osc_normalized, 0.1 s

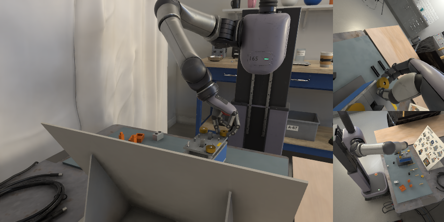R 440 -45 872, 1 -2 -100, -16 99 -2, 17, tips 12 25 104, 20 55 105, 5 54 105, -8 36 47. Base. Camera 1099 101 1146, -85 -43 -31, -45 89 0

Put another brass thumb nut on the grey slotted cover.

[-0.004, 0.003, 0.000, 0.002, 0.000, -0.322, 0.94, 0.000, 0.000, 0.000, 0.000, 0.000, 0.000, 0.000, 0.000, 0.000, 0.000, 0.000, 0.000, 0.000, 0.000, 0.000]
